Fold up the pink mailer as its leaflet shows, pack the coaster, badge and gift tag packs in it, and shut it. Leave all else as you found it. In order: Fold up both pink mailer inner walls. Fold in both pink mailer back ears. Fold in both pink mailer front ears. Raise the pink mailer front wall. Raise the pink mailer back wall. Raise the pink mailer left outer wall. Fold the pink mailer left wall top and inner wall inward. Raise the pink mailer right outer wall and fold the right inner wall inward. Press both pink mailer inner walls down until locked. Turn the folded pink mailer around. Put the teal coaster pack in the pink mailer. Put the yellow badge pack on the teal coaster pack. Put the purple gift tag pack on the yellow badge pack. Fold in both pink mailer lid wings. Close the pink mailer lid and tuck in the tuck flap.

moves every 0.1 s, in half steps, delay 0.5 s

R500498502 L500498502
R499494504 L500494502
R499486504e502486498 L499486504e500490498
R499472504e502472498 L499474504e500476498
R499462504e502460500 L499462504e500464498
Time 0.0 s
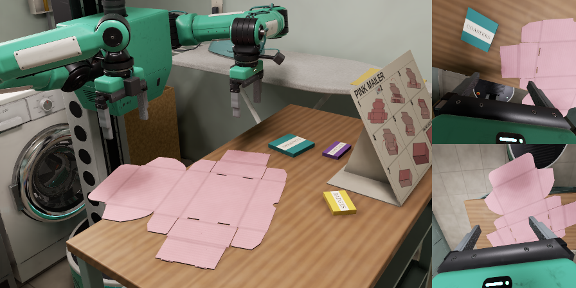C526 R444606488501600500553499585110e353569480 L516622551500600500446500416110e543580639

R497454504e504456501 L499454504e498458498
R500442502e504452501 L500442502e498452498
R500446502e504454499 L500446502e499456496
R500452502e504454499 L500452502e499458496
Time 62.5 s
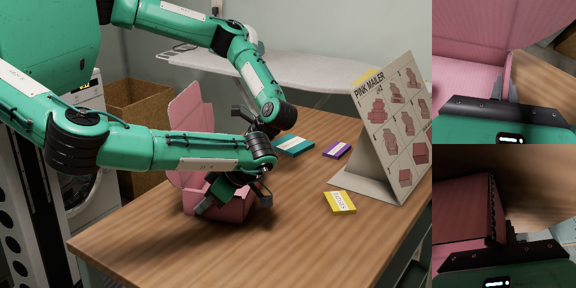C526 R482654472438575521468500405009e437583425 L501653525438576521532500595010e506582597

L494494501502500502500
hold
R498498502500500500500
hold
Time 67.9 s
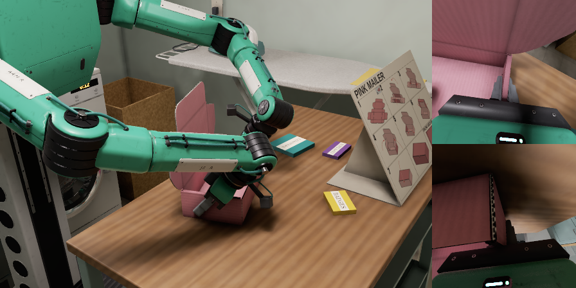C526 R482654471438576520470500405010e436583424 L499653524439577520531500595010e506582598

hold
hold
hold
L485534503
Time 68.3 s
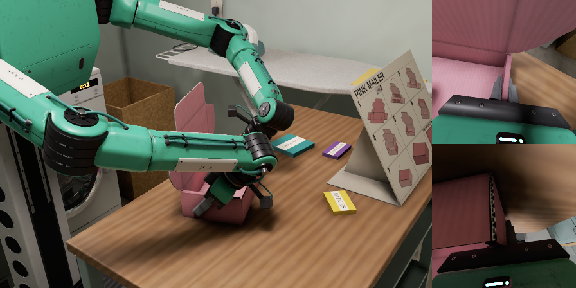C526 R482654471437575520470500405010e437583425 L499654524439577520531500595010e506582597

L487524502
L492512500
L492510500
hold
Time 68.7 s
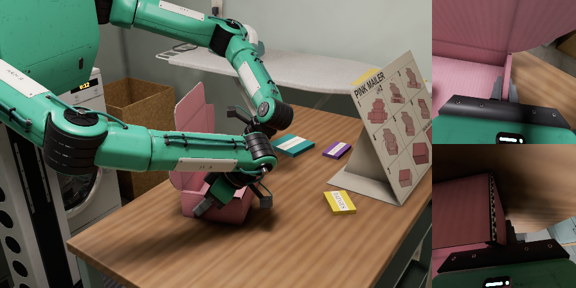C526 R482654471437575520470500405010e437583425 L499654524440578519531500595010e506582597

hold
R492506498502502511510 L493506496501500504540
R494502501502502509508 L493496495499500496540
R498500500499502494500e496490489 L492484490498500491540e505484507
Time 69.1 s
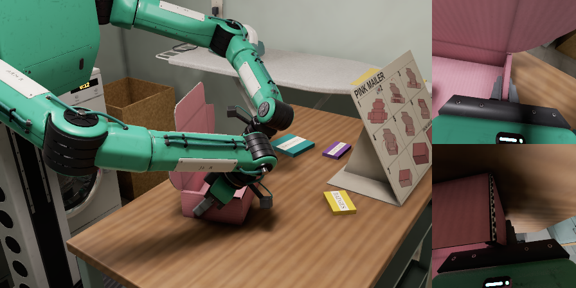C526 R482654471437575520470500405010e436583425 L499654524439576520531500595010e506583597

R501502496492502478500e489480471 L494466491496500487526e509474508
R503500496490500469500 L501440494495500483500e509462518
R504496499490500466500 L509420504494498480500e509454528
R507496497489500461500 L524412523495490473500
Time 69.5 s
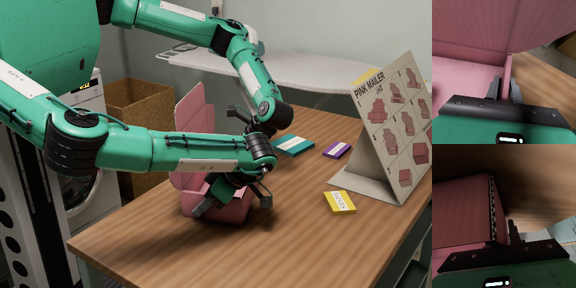C526 R482654471437575520470500405018e436583424 L499653524441579519531500595044e506582599

R507500497489500461500 L537422548496482467500
R509500498489500461500 L545444572495478464500
R509498498489500465500 L545470582494478468500
R504498499492500478500 L530486557498484479500
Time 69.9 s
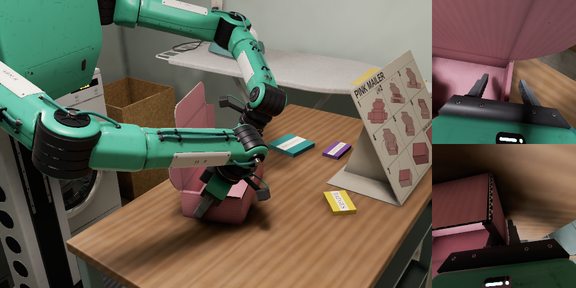C526 R484654470454588515470500405018e433578416 L499642522451586515530500595070e508574604

L508496520
hold
R499502496
hold
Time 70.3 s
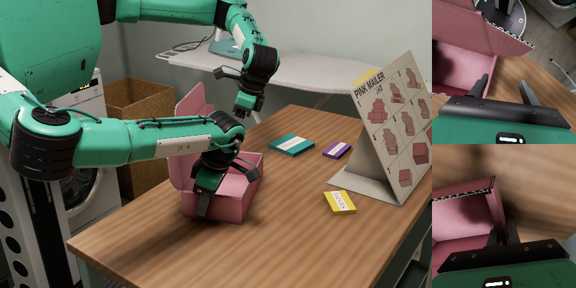C526 R486654470480598506470500405018e428575409 L509630536473596506515498599070e504564623

hold
R496498501
L498500502
hold
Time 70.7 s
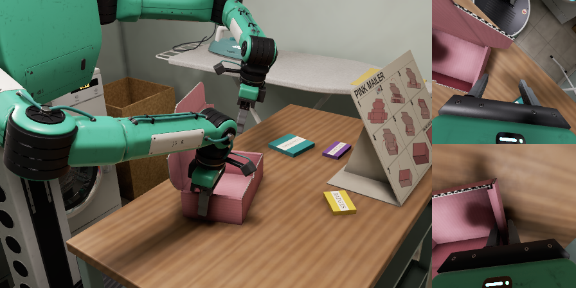C526 R486654470483598505470500405018e428575409 L510630538475597506513497599070e503564626

hold
L496498499
hold
R498498500500500498483 L508496522498496491500
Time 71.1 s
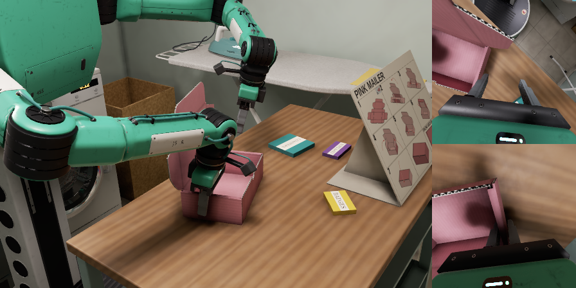C526 R486654470483598505470500405018e428575409 L510630539475597506513497599070e503564626

L529490561496486477500e471480566
L539488591496478469500e453474593
R496498501 L534486596496478467500e445476595
R492498500500506500500 L521490578497470473500e451482574
R484498501500514500500 L510494551501454486500e469488545
R475498503500524500500 L500496529501444496500
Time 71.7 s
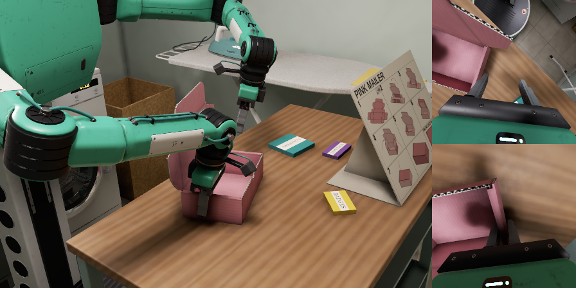C526 R486654470484598505470500405009e427575408 L512630542479598504510498599070e500562633

R466496508502534500500 L496496520500442500500
R457496514502546500500e474504477 L494496521500446500500
R448496524500558500500 L491496525500446500500
R447496530500562500500 L489496524500446500500
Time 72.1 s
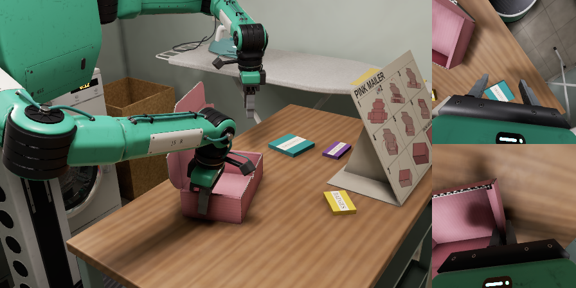C526 R485653470484599505467500406009e426575408 L518627560500600499489501599070e490557649

R452498535502564500500 L488496522500446500500
R458500537502564500500 L488496520500446500500
R465500542502566500500 L488496520500446500500
R473498544502564500500 L486496520500448500500
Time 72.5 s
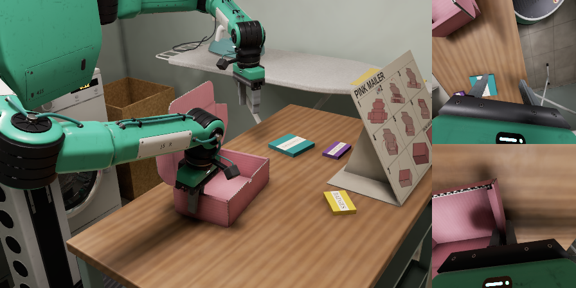C526 R478653473486599510441500419009e421576403 L518627565500600500450500587070e487557653

R481498545500564500500 L486498518500448502500
R487498546500564500500 L487498514500448502500
R495498546500566500500e510524520 L490498510502446500500
R504498544500564498500 L493496505502444500500
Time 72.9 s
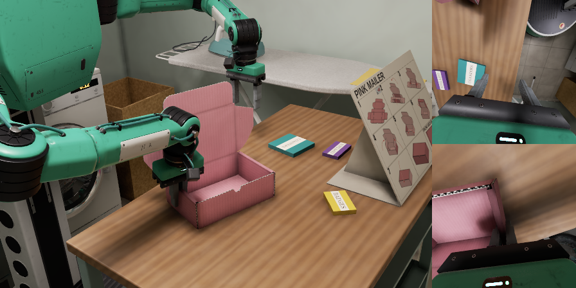C526 R469653480492599515411500455009e416581401 L516627570500600500420501560070e483556657

R512498541500564498500 L493498503500444500500e500494502
R519498540502566498500 L493498503500444500500
R524500535500566500500 L491496502500446500500
R529498530500566500500 L491498502500446500500
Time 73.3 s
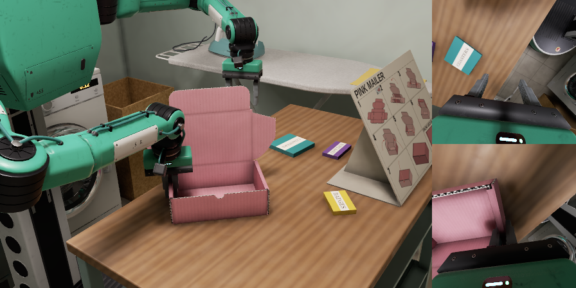C526 R466653490500599517400499501009e417586404 L514626574500600500403500525070e480556660

R536498525500564498500 L491498502500446500500
R541498520500564498500 L491498502500446500500
R544498513500564500500 L492498500500446500500
R547498507500564500500e519516538 L492498500500446498500
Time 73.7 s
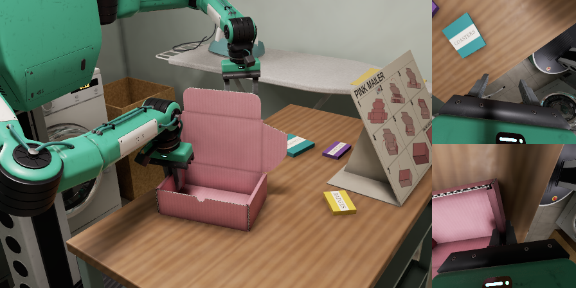C526 R469653499508598516412500548009e420593411 L513626574500600500401500484070e480555660

R551498500500566498500e519512538 L490498500500446500500
R553498492500566498500e515512536 L490498500500446500500
R550496483500564498500e514512533 L492498500500446500500
R547498479500560498500e513510529 L492498500500458500500
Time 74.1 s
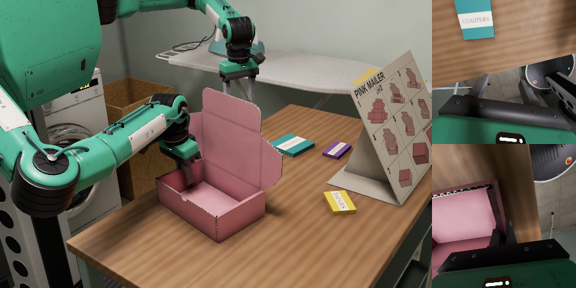C526 R477653504514598510444500583009e424599419 L512626575500600500415500447070e479556661

R541500478500552498500 L494498501500480500500
R531500480500540500500
R522500482500530500500
R513500488500518498500 L498496500500500500500
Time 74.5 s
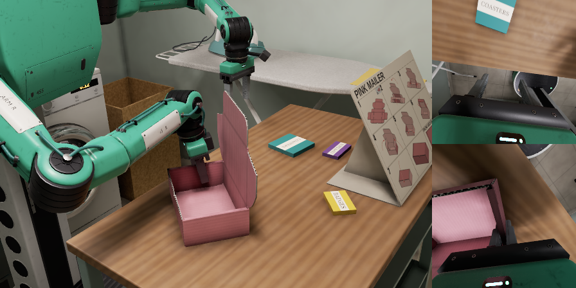C526 R489653503517599502489500599009e427601427 L510626575500600500443500418070e478556662

R503500494500508498500
hold
hold
hold
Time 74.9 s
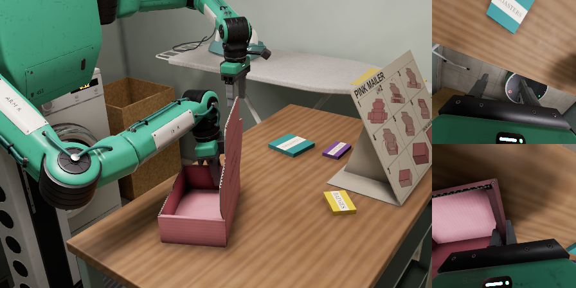C526 R497654499516599496524500597009e428603430 L510626576500600500455500411070e478556662

hold
R498498500500502500500 L498498498
L499498496
hold
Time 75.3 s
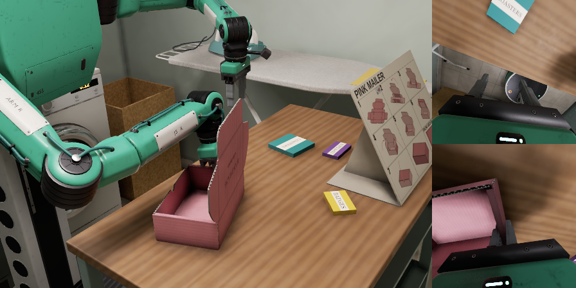C526 R498654497517598495530500595009e428603431 L510626576500600500455500411070e478555662

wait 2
R496498497500498500540 L536514483500510500540
R495494495500498500540 L574532468500520500500
R491478486500500500540 L594542459500526500500
R485456481500500498540 L593542461500526498500e553524437
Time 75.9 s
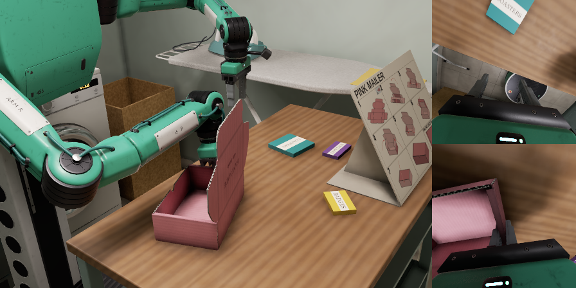C526 R498654497516599494531500595009e428603431 L510626575500600500455500411070e478556662

R485426485500500498525 L591540461500528498500e552520435
R490404490500498500500 L589538461500526498500e551522428
R487404481500492500500 L591540461500526498500e547524426
R482418466500484500500 L587538464500524498500
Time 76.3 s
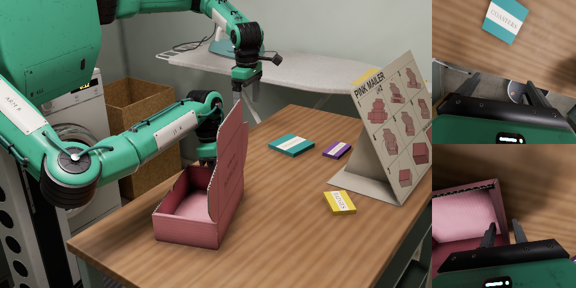C526 R497652496516599495530500595055e428602429 L523632570499600500445499417110e486560654

R479440453502476498500 L554522476500516498500
R476456448502468498500 L518506491
R470466445502464498500e463472438
R469468441503462496500
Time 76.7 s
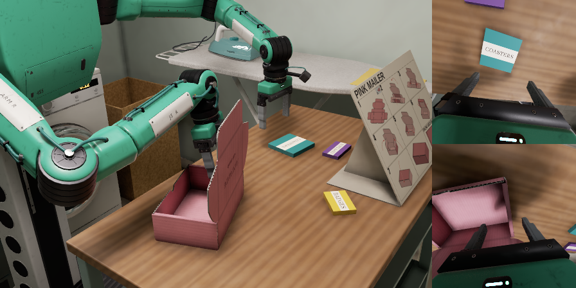C526 R495635493517598495527500596080e429596424 L543641562499600500430499429110e496564639

R472472437503464496500
R472474435502464498500
R470474437502462498500
R469472439503462496500
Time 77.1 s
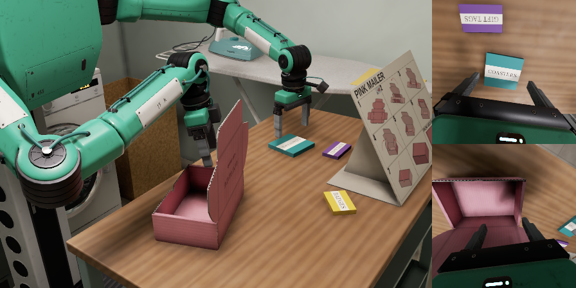C526 R490624483519598501506498600080e423590412 L550644558499600500425500434110e499566634

R470472437501464496500
R470472437500464498500
R470474437502464498500
R472474437503464496500
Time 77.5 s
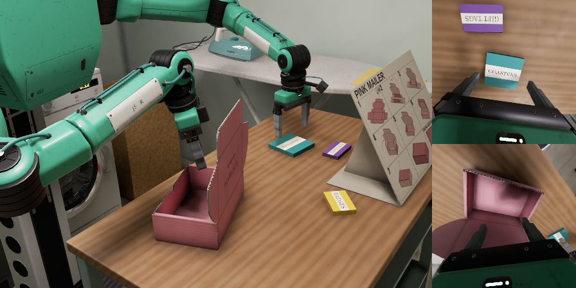C526 R484619470520598508479496598080e412585399 L550644558500600500425500434110e499566634

R474474438503464496500
R479474441502464498500
R489476443502464498500
R498480449503462496500
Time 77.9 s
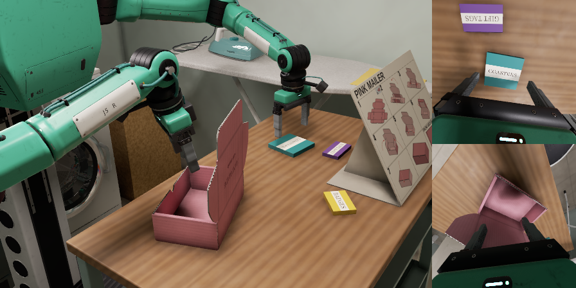C526 R478613456519597515453496588080e399580390 L550644559500600500425500434110e499566634

R512482451501462496500
R527486458501464496500
R544490464501464496500e533486509
R555494470503464496500
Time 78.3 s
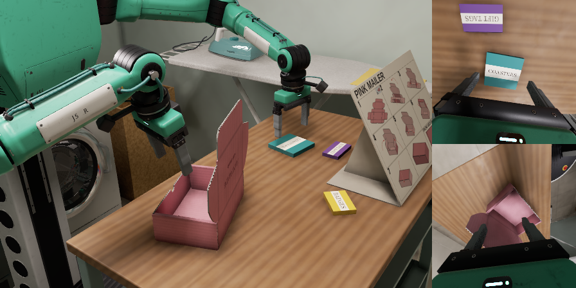C526 R474608444516596521431495573080e389576384 L550644558500600500425500434110e499566634

R563494472501462496500
R560498475500466498500
R538496485500478498500
R511498496
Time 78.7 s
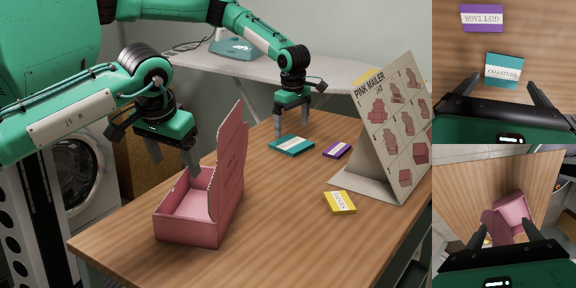C526 R480605435512596527414496551080e390574384 L550644558500600500425500434110e499566634

hold
R496498499
L498504500
L500542502
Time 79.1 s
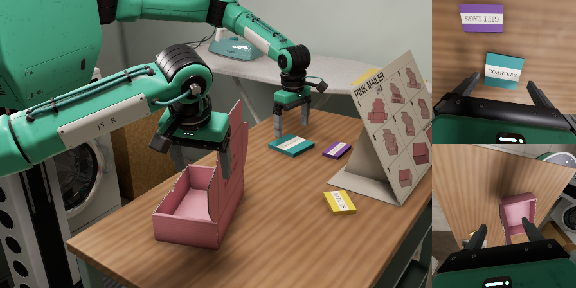C526 R491605429506595531405497530080e401572388 L550644558500600500425500434110e499566634

L501576504
L499570504
L500538502
L498512502
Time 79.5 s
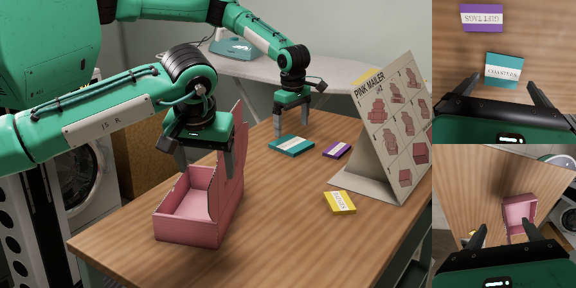C526 R491605429507595530405497530080e401572388 L550645558500600500425500434110e499566634

hold
hold
hold
L498498500500500500484
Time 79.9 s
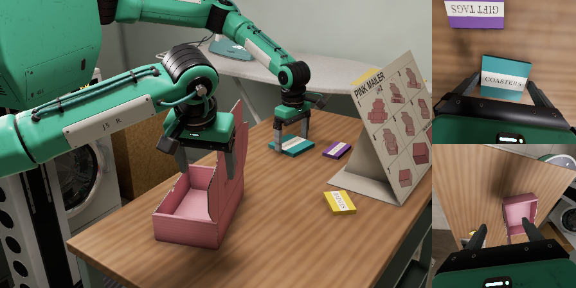C526 R492605429507595530405497530080e401572388 L550658559499600500425500434110e499572631

hold
hold
hold
L498490500
L496454499
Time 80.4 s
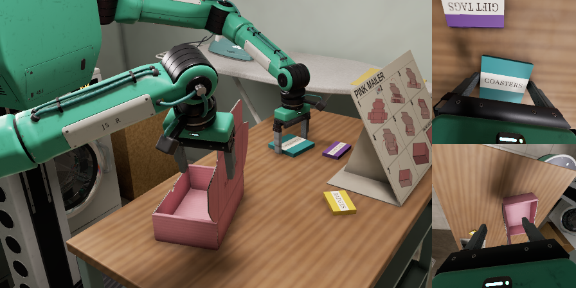C526 R491605429507595530405497530080e401572388 L550658559500600500425500434110e499572631

L491414494
L468408477500496500500e502464513
L439428457500490500500e506472501
L421454446500486500500
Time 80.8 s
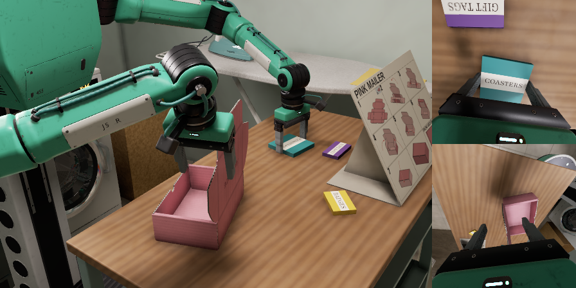C526 R491605429507595530405497530080e401572388 L550658559500600500425500434098e499572631

L414472440500486500500
L410482438500486502500
L408484437500486502500
L408484437500486500500
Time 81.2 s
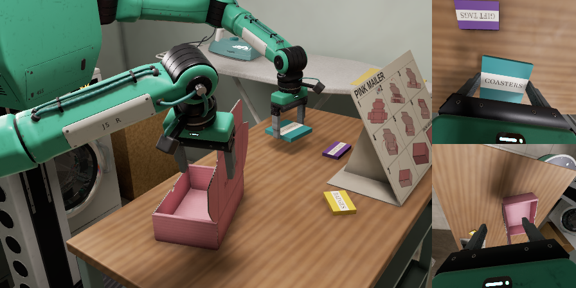C526 R491605429507595530405497530080e401572388 L544641555500600500427500431098e499565635

L408482437500486500500e518508459
L410484438500486502500e520508451
L413484436500486502500e521510445
L414484432500484500500
